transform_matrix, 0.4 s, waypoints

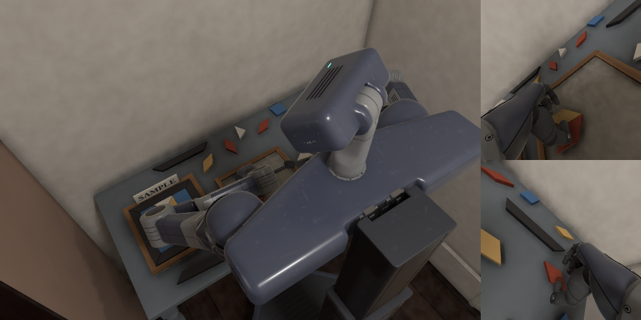R 473 -486 31, 0 0 -100, 99 13 0, 23, tips 16 20 107, 16 74 108, 6 43 74, -10 40 66, -21 39 60. L 374 11 30, 0 -2 -100, -100 5 0, 22, tips 17 -21 107, 17 -72 108, 6 -45 62, -10 -42 56, -22 -42 51. Base. Camera -238 335 1133, 54 -25 -81, -52 -85 -8
right matrix: -0.127 0.992 0.002 0.473 0.992 0.127 -0.004 -0.486 -0.004 0.002 -1.000 0.031; gripper: 0.023; thumb: 0.016 0.020 0.107; index: 0.016 0.074 0.108; middle: 0.006 0.043 0.074; ring: -0.010 0.040 0.066; little: -0.021 0.039 0.060
left matrix: -0.046 -0.999 -0.003 0.374 -0.999 0.046 -0.022 0.011 0.022 0.002 -1.000 0.030; gripper: 0.022; thumb: 0.017 -0.021 0.107; index: 0.017 -0.072 0.108; middle: 0.006 -0.045 0.062; ring: -0.010 -0.042 0.056; little: -0.022 -0.042 0.051
base: 0.000 0.000 0.000

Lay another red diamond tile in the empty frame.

right gripper: 0.024
left matrix: -0.457 -0.890 -0.014 0.462 -0.890 0.457 -0.010 -0.001 0.016 0.008 -1.000 0.046; thumb: 0.016 -0.020 0.107; index: 0.016 -0.074 0.108; middle: 0.006 -0.044 0.074; ring: -0.010 -0.040 0.063; little: -0.021 -0.040 0.058
